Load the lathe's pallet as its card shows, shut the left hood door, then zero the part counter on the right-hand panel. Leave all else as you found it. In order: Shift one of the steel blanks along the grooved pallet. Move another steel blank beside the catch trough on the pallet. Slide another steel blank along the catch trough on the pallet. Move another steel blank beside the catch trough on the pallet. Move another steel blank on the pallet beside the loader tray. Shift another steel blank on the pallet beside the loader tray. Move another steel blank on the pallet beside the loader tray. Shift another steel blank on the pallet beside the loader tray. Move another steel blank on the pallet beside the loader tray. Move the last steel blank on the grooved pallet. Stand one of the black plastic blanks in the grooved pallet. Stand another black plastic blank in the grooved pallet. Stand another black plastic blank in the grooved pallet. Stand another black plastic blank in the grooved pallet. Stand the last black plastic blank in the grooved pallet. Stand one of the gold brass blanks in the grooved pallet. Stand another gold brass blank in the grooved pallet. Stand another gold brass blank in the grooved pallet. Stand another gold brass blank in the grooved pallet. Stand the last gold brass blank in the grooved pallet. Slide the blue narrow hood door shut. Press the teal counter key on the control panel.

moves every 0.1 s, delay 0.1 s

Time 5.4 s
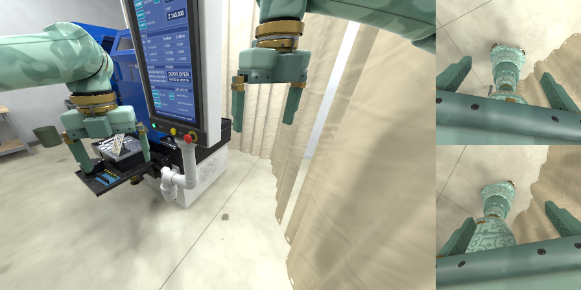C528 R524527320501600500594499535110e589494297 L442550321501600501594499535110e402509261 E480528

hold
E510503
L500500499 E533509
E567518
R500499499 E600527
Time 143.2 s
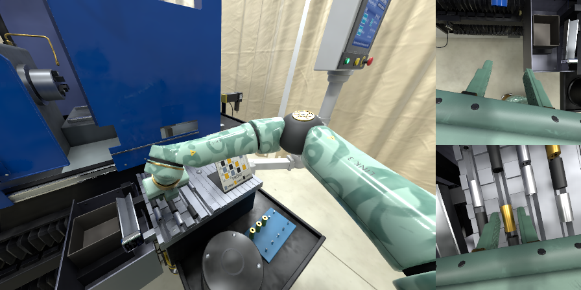C529 R458595334473588539581499558028e544532321 L396543255480586546592500540050e371536182 E477529

R500499499
R500496499
R501491498499500500500
R507484494497502501500
R516479487493506502503
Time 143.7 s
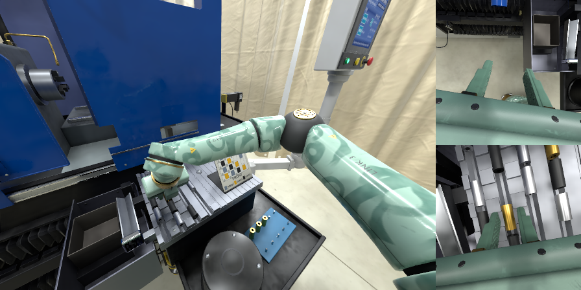C529 R459591333473589538582500557028e545530321 L396543255480587546592500540050e371536182 E477529

R529477477488511505500
R539478470483515507500
R546484473480518507500
R550491480478519507500
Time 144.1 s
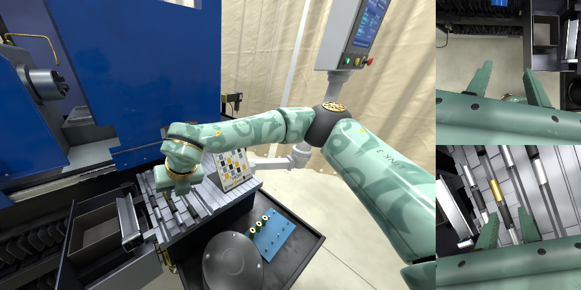C529 R474583323471593523591519537031e562528322 L396543255480586546592500540050e371536182 E477529

R552499490477519508500
R553504497477520508500
R552506501478520508500
R552505501477520508500
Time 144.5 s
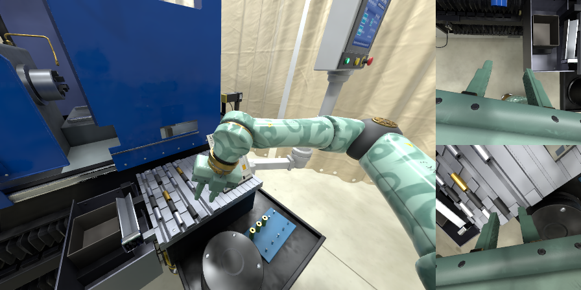C529 R495583321464593502593536501031e588537317 L396543255480586546592500539050e371536182 E477529

R553505501477519508500
R552505502478519508500
R552505503477520508500
R551506504477520509500
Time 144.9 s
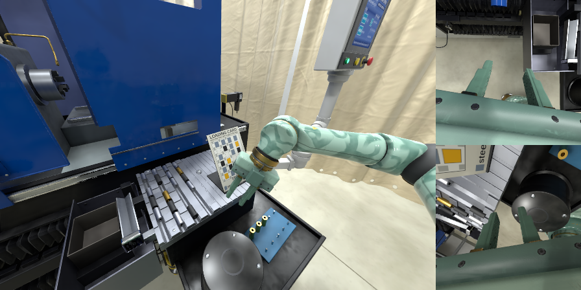C529 R517585322451586485583541463031e612545303 L396543255480586546592500539050e371536182 E477529

R546512506478520509500
R541519510478520508500
R533528516478519508500
R528536520478519508500
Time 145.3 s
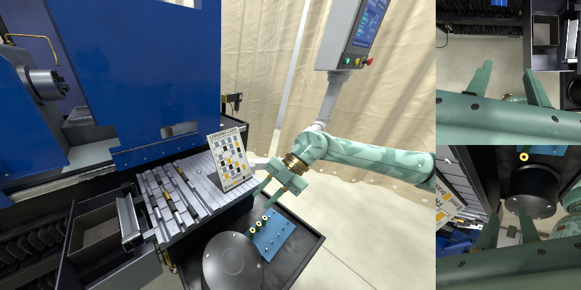C529 R534593327435572476562533429031e623547290 L396543255480586546592500540050e371536182 E477529

R524541520478519508500
R521543518479520508500
R515543513480519508500
R509541508482517507500
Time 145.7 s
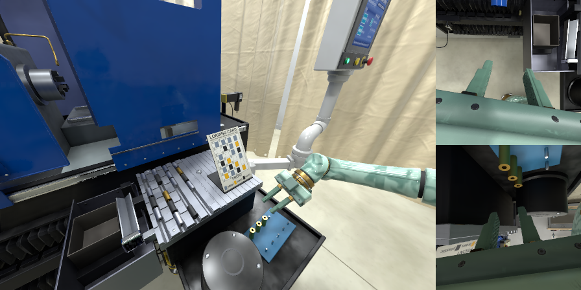C529 R543611334420555476536512407031e622552290 L396543255480586546592500540050e371536182 E477529

R504532503486513505500
R501521501491509503500
R500510500496504502500
hold
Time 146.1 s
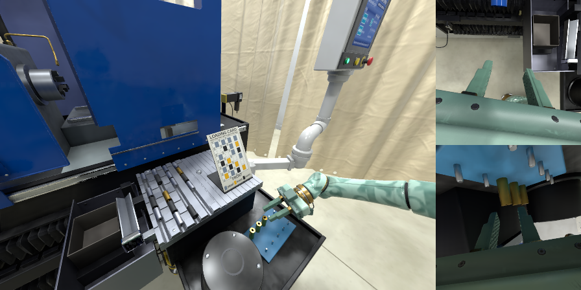C529 R544621335414547480523499403031e621556292 L396543255480586546592500540050e371536182 E477529

hold
hold
hold
R500511499500500499500
R500521499
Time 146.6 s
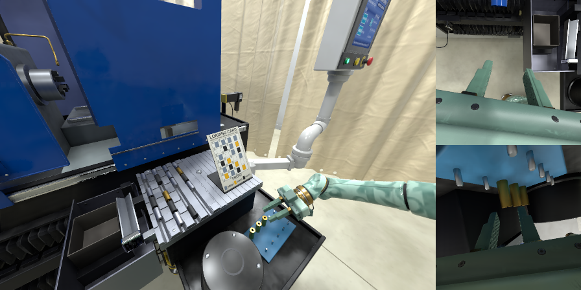C529 R544623335414548480523499403031e620557292 L396543255480586546592500540050e371536182 E477529

R499522499
R500516500
R500510499
R500504500501500500469
